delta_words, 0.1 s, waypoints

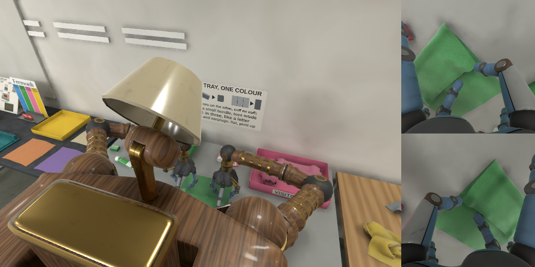R 122 1041 838, -3 100 -9, -95 0 32, 43, tips 0 -31 179, 146 0 158, 0 31 179, -146 0 157. L -99 1039 910, -4 100 -9, -95 -1 31, 42, tips 0 31 179, 146 0 158, 0 -31 179, -146 0 157. Base. Camera 1908, 0 60 80, 100 1 0

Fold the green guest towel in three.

R right 5 up 9 away 17 tipaway 0 close 1t500500500i500500501m500500500r500500500 L right 5 up 9 away 17 tipnear 1 close 1t500500500i499500500m500500500r500500500 B500500500
